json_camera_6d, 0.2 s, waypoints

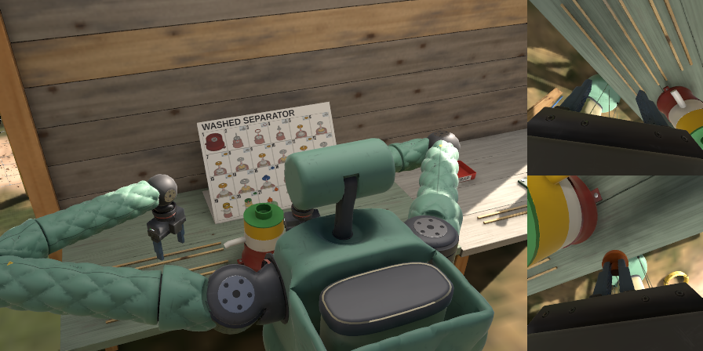R 123 223 1607, 1 84 55, 99 -10 12, 13. L -278 215 1469, 3 84 55, 56 -46 69, 79. Base. Camera 1199, -2 -84 -54
{"right": {"position": [0.123, 0.223, 1.607], "rotation": [-0.154, -0.537, 0.829, 0.988, -0.095, 0.122], "gripper": 0.013}, "left": {"position": [-0.278, 0.215, 1.469], "rotation": [-0.831, -0.286, 0.478, 0.556, -0.465, 0.689], "gripper": 0.079}, "base": [0.000, 0.000, 0.000]}

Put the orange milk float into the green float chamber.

{"right": {"position": [0.110, 0.177, 1.590], "rotation": [-0.154, -0.536, 0.830, 0.988, -0.096, 0.121], "gripper": 0.000}, "left": {"position": [-0.277, 0.216, 1.470], "rotation": [-0.831, -0.287, 0.477, 0.556, -0.464, 0.689], "gripper": 0.079}, "base": [0.000, 0.000, 0.000]}
